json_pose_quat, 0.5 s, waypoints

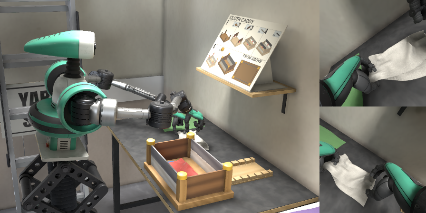R 637 8 904, 0 11 -99, 100 -1 0, 40, tips 15 19 125, 24 74 125, 6 74 126, -10 40 66, -21 39 60. L 651 180 816, 4 -9 -100, -100 0 -4, 33, tips 15 -23 125, 24 -67 125, 7 -75 126, -10 -40 66, -22 -39 60. Base. Camera -215 -1569 1660, 37 87 -34, 92 -38 2
{"right": {"position": [0.637, 0.008, 0.904], "rotation": [0.041, -0.708, -0.703, -0.040], "gripper": 0.040, "thumb": [0.015, 0.019, 0.125], "index": [0.024, 0.074, 0.125], "middle": [0.006, 0.074, 0.126], "ring": [-0.010, 0.040, 0.066], "little": [-0.021, 0.039, 0.060]}, "left": {"position": [0.651, 0.180, 0.816], "rotation": [0.018, 0.706, -0.706, 0.045], "gripper": 0.033, "thumb": [0.015, -0.023, 0.125], "index": [0.024, -0.067, 0.125], "middle": [0.007, -0.075, 0.126], "ring": [-0.010, -0.040, 0.066], "little": [-0.022, -0.039, 0.060]}, "base": [0.000, 0.000, 0.000]}

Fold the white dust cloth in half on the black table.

{"right": {"position": [0.638, 0.008, 0.904]}, "left": {"position": [0.650, 0.180, 0.810], "rotation": [0.021, 0.706, -0.706, 0.043], "gripper": 0.021, "thumb": [0.015, -0.031, 0.124], "index": [0.024, -0.058, 0.125], "middle": [0.007, -0.074, 0.126], "ring": [-0.010, -0.040, 0.065], "little": [-0.021, -0.040, 0.060]}}
